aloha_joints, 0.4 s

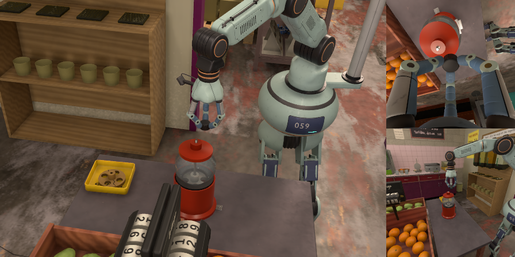R joints 45 38 62 5 75 -164, 435 -427 1080, -1 0 -100, -47 88 1, 25, tips 0 -21 145, 19 10 146, -16 9 146. Torso joints 292. Camera 1507 -501 1786, -83 3 -56, 1 100 3
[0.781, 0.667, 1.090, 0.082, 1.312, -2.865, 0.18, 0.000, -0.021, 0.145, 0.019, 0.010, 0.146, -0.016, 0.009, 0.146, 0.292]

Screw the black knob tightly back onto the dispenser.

[0.786, 0.790, 0.922, 0.082, 1.350, -2.912, 0.07, 0.000, -0.011, 0.141, 0.003, 0.002, 0.138, -0.001, 0.002, 0.138, 0.292]
